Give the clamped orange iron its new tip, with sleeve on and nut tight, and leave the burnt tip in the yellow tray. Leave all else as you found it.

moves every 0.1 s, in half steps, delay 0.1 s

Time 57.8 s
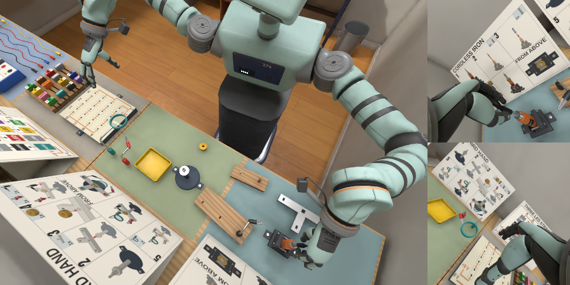C564 R414615366500600500439500420081t513490603i518589604m503590605e433588458 L550630244500600500533500594011t512473605i520449606m506448605e621613297

Lt500494500i500506500m500505500
Lt500499499i500506499m500505500
Lt500500499m500505500
Lt500494498i499503499m500501499
Lt501491498
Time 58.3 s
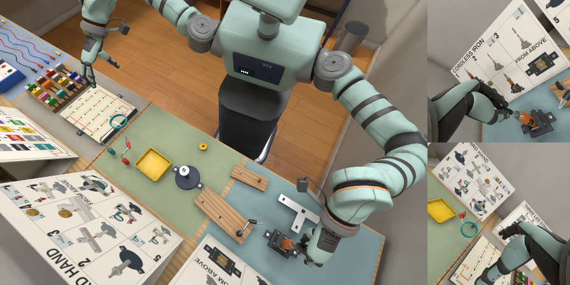C564 R414615366500600500439500420081t513490603i518589604m503590605e433588458 L550630244500600500533500594004t512471605i521456605m506454606e621613297

L502490502500502500500
L502476502m499501499
L500462500m499502499
L500454500
L491450509500502500500
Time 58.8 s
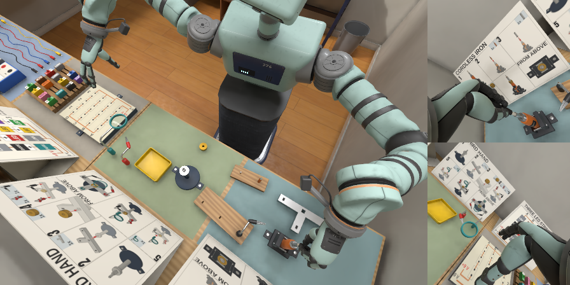C564 R414615366500600500439500420081t513490603i518589604m503590605e433588458 L550624244500600500534500594002t512468605i521455606m505452605e620611297

L469448523500504500500
L444454536500508500500
L418466551500510500500
L403478562500512502500
L396488565500516502500t501495499i499504499m500503499
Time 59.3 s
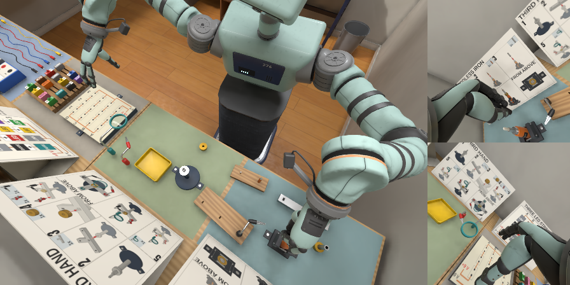C564 R414615366500600500439500421081t513490603i518589604m503590605e433588458 L536613253500600500540500592002t512468605i521454606m505452605e610604295

L394496565500518500500
L394502565500518500500e416502497
L396508567500520502500e413506501
L396512567500520502500e415510505
L398516565500520502500
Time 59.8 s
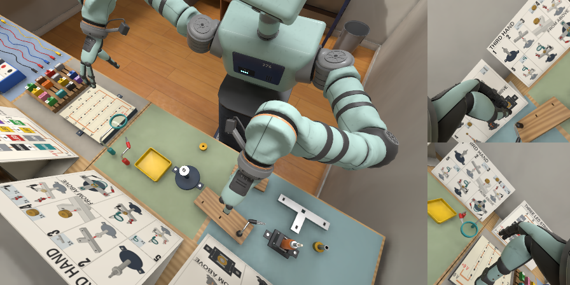C564 R414615366500600500439500420081t513490603i518589604m503590605e433588458 L506614271500600500555500583002t512468605i521455606m505453605e589602294

L399520563500522502500
L399522563500522502500
L400528566502520502500
L400532564500520502500
L403538562500520502500
